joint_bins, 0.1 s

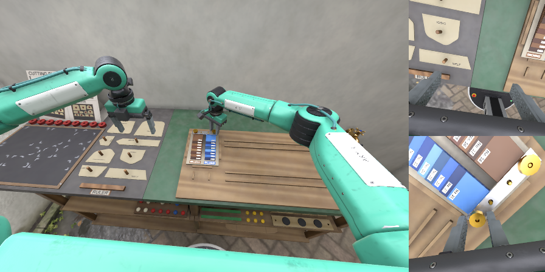R joints 83 7 -95 59 -93 81 -89, 711 -5 894, 0 0 -100, 63 78 0, 32. L joints 91 59 -81 117 95 -99 58, 509 286 1073, 0 0 -100, 0 -100 0, 110. Torso joints 658. Base. Camera 136 8 1450, 69 5 -72, 7 -100 0

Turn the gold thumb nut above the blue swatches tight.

128 128 128 128 128 128 87 74 128 128 128 128 128 128 128 255 128 128 128 128
